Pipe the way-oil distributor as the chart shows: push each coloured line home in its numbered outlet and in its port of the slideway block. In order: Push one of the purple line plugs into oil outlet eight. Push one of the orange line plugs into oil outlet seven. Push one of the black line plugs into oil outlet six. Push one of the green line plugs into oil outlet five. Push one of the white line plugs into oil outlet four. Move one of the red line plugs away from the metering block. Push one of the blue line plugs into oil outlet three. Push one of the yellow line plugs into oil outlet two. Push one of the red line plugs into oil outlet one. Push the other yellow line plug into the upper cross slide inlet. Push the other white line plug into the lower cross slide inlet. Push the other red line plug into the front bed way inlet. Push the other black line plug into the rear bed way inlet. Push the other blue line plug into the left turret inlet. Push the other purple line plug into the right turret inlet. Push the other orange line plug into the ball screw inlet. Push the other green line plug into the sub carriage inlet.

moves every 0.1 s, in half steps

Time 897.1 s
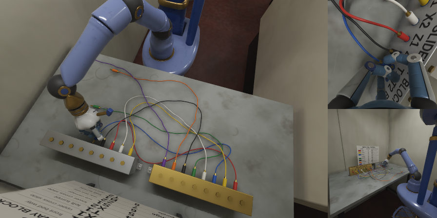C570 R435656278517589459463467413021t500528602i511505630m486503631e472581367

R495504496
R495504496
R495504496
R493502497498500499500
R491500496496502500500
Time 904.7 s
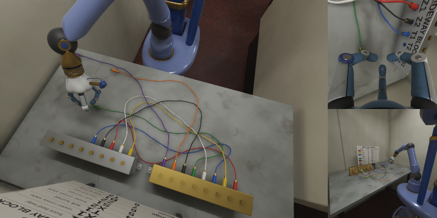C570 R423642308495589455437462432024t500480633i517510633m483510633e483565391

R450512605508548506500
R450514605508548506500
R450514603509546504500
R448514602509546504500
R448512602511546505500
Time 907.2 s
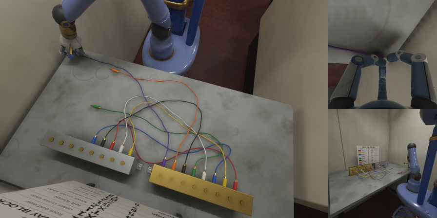C570 R383661389464593512413462533014t500505626i517510633m483510632e477566393

Rt500519482
Rt500517481
Rt500514483
Rt500509489
hold
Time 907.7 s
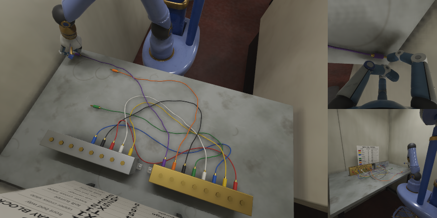C570 R383661389464593512413462533028t500527603i517510633m483510632e477566393

hold
R502502501t500500498
R506504502501496498500t500500499
R507506503
R507506503500496500500t500500501
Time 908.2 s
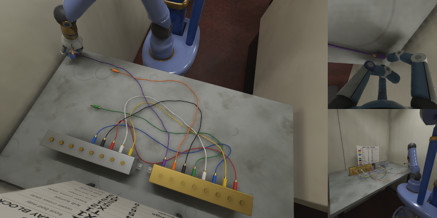C570 R384662390465593512412463531029t500528601i517510633m483510632e477566394

R508506501500494500500t500500502
R507506503500494500500
R507508503500496500500t500500498
R507508503502496501500
R507508503502496501500
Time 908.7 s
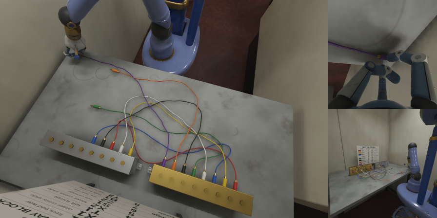C570 R386664390464593511411462527029t500528600i517510633m483510632e478565395

R506510502501496498500
R504510502
R502510501t500500501
R502510501
R500510500t500500502
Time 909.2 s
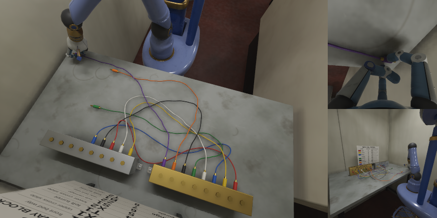C570 R387667391465593510411463525029t500528600i517510633m483510632e478565395

R500508500t500500502
R500506500
R500506500t500500498
R500506500
R500506500
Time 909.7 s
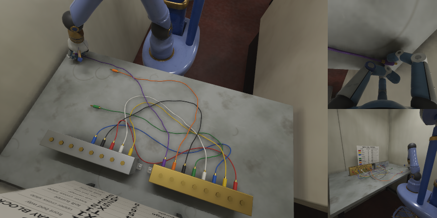C570 R387669391465593510410463525029t500528600i517510633m483510632e477566394

R500506500
R500508500
R500500500
Rt500500501
Rt500500502
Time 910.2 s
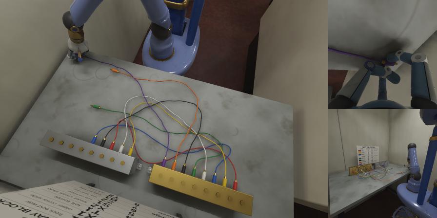C570 R387669391465593510411463525029t500528600i517510632m483510632e477566394

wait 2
Rt500500498
R500498500
hold
R500498500
R500498500
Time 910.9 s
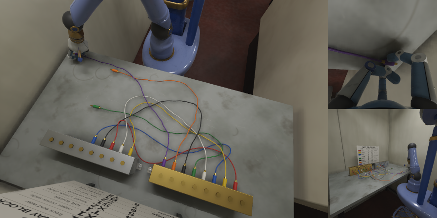C570 R387669391465593510410463525029t500528599i517510633m483510632e477566394

R500500500t500500501
hold
Rt500500502
Rt500500502
hold
Rt500500498i495497501m505497501
Rt500499497i494496500m506496500
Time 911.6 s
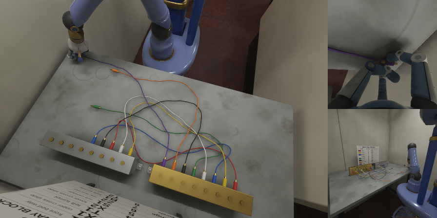C570 R387669391465593510410463525029t500528601i517510633m483510633e477566394

Ri491495495m508495496
Ri490494493m509494493
Ri490495492m509494492
Rt500501501i490497492m510496492
Ri489499493m511498493
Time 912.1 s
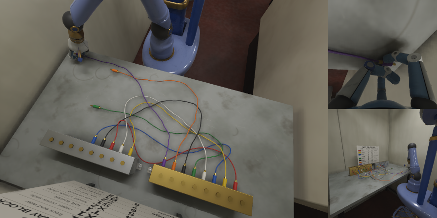C570 R387669391465593510410463525019t500527599i512504630m487503630e477566394

Rt500501502
Rt500500503
Rt500500502
Rt500499499
hold
hold
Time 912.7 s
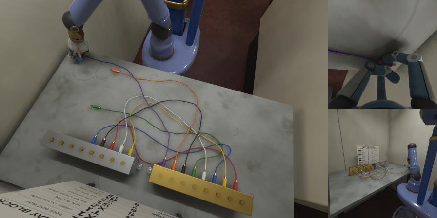C570 R387669391465593510410463525019t500527600i512504630m487503630e477566394

R500482500
R501462498500496500500
R509444493498486499500
R519434480494476500500
R541444454492466499500
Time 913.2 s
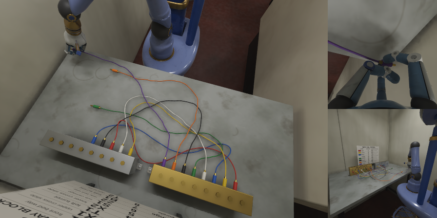C570 R389658388464593505408464517019t500527600i512504630m487503630e483562402

R562462430492460499500
R574482416493458497500
R578494413493458497500
R578500411491458496500
R578500413492460494500
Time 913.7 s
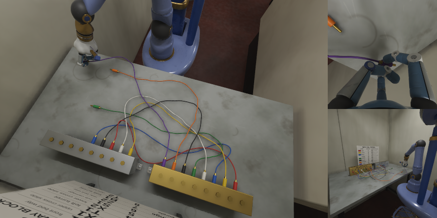C570 R410653364468593483408465481019t500527600i512504630m487503630e492560414

R578500413492458494500
R578502411492458494500
R580502412492458492500
R578500411492458492500
R573500409492458492500
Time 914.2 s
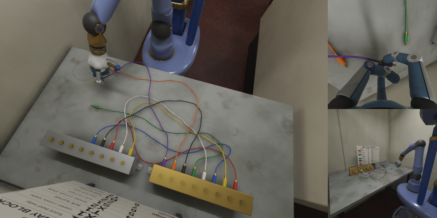C570 R429653342481593469419467452019t500527600i512504630m487503630e493560414

R566500406492458492500
R543500397495458491500
R516500390495458491500
R483502386493458491500
R460502390493458491500
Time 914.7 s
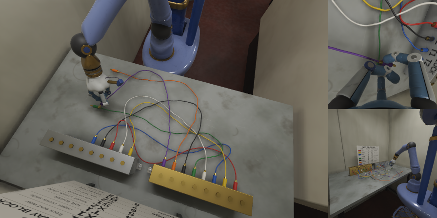C570 R436653311504592461443470423019t500527600i512504630m487503630e488564393

R450504397495458491500
R450506403495462491500
R457512417496472494500
R468516432495482496500
R480518450
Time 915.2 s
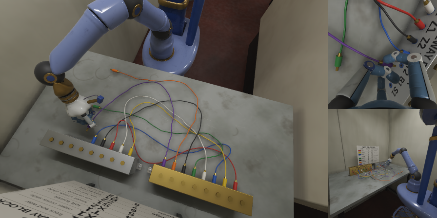C570 R426655289519591463464471411019t500527600i512504630m487503630e472580369

R486518466
R493512482
hold
R498500499
hold
hold
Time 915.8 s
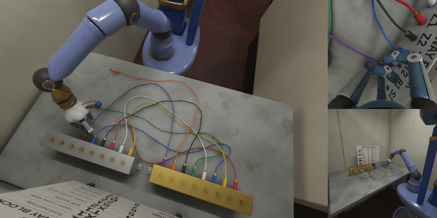C570 R424657286519590462463470412019t500527600i512504630m487503630e469583366

hold
hold
R501498487502500501500
R502496479
R500500480503498499500
R496502490
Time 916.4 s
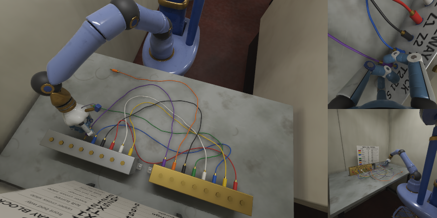C570 R425656283519591463464471411019t500527600i512504630m487503630e468586363

R493506495
R495504496
R495504496
R496506494
R498502495497502503500
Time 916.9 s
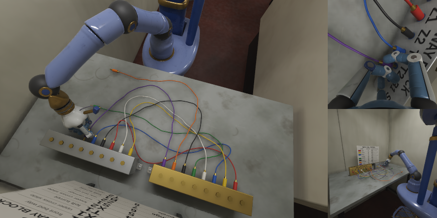C570 R423658281520591463464472411019t500527600i512504630m487503630e467588362

R498498495492502503500
R498496495490502502500
R496496494492504503500
R497496492493504501500
R497498492493502501500
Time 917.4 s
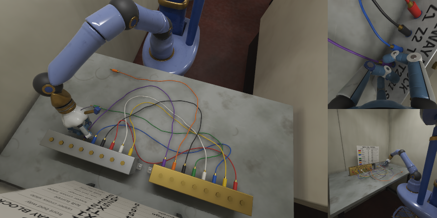C570 R423657280517589457463465414019t500527600i512502630m488502629e468586364

R497502492
R500500494
hold
R500498496
hold
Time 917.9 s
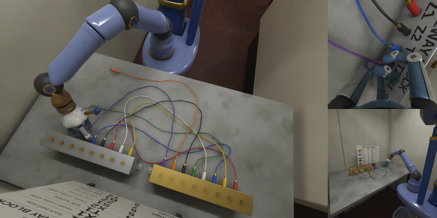C570 R422657279516588455462463415019t500527600i512502629m488502629e468586364

hold
Rt500501500i508504505m493504503
Rt500501501i510507507m491507506
Ri508510506m492510506
Ri507509505m494509505
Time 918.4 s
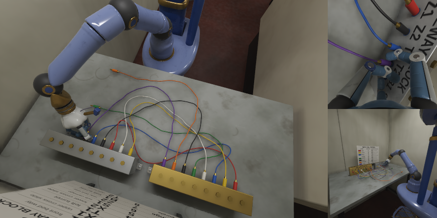C570 R422657278516588455462463415030t500528601i519508635m481507634e468586364

Rt500500498i498502503m502502503
Rt500499498i495498502m506498502
Ri495497502m505497502
Ri496498502m504498502
Ri498499502m502499502
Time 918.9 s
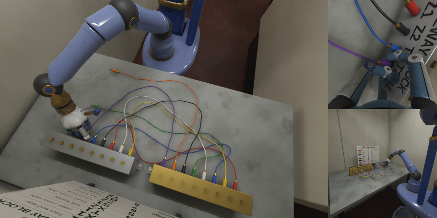C570 R422657278516588455462463415027t500527599i516509639m484509638e468586364

R500500500t500500501i500500503m500500503
Rt500501501i501501503m499501503
Rt500501502i502501503m498501503
R500498504t500501503i504503505m496502505
R501490522i504503504m496503504
R503480538i503502503m496502504
